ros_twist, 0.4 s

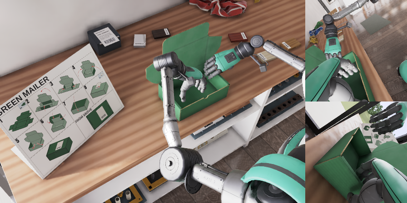R 546 -241 910, 43 8 -90, 15 98 16, 33, tips 15 23 124, 21 71 125, 4 71 125, -13 71 122, -27 74 109. L 487 -33 1001, -11 3 -99, 13 99 2, 70, tips 15 -4 124, 21 -89 125, 4 -90 125, -12 -90 122, -28 -91 108. Base. Camera 18 594 1924, 46 -42 -78, -68 -73 -1

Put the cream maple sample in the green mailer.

right_twist: {linear: {x: 0.001, y: 0.001, z: 0.164}, angular: {x: 0.16, y: 0.89, z: -0.27}}
right_gripper: {position: 0.059}
right_thumb: {thumb_x: 0.000, thumb_y: -0.022, thumb_z: 0.000}
right_index: {index_x: 0.000, index_y: 0.022, index_z: 0.000}
right_middle: {middle_x: 0.000, middle_y: 0.022, middle_z: 0.000}
right_ring: {ring_x: 0.000, ring_y: 0.025, ring_z: 0.000}
right_little: {little_x: 0.000, little_y: 0.017, little_z: 0.003}
left_twist: {linear: {x: 0.000, y: 0.000, z: 0.000}, angular: {x: 0.00, y: 0.00, z: 0.00}}
left_gripper: {position: 0.070}
left_thumb: {thumb_x: 0.000, thumb_y: 0.000, thumb_z: 0.000}
left_index: {index_x: 0.000, index_y: 0.000, index_z: 0.000}
left_middle: {middle_x: 0.000, middle_y: 0.000, middle_z: 0.000}
left_ring: {ring_x: 0.000, ring_y: 0.000, ring_z: 0.000}
left_little: {little_x: 0.000, little_y: 0.000, little_z: 0.000}
cmd_vel: {linear: {x: 0.000, y: 0.000}, angular: {z: 0.000}}
